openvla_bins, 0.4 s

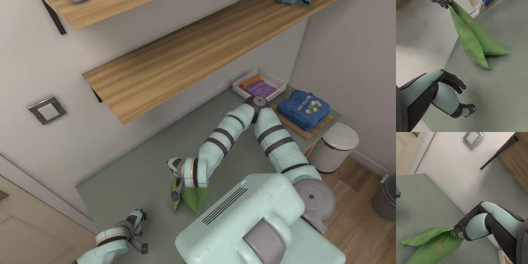R -72 145 773, 0 55 84, -62 -65 43, 0, tips 12 30 105, 16 40 104, 4 40 105. L -199 331 801, 7 62 78, -6 79 -62, 36, tips 13 -15 104, 18 -64 106, 3 -63 105. Base. Camera 1720, -7 -62 -78

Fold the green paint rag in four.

147 129 145 124 118 113 0 128 128 128 128 128 128 128 128 128 128 128 128 128 128 128 112 128 128 128 128 128 128 128 128 128 128 128 128
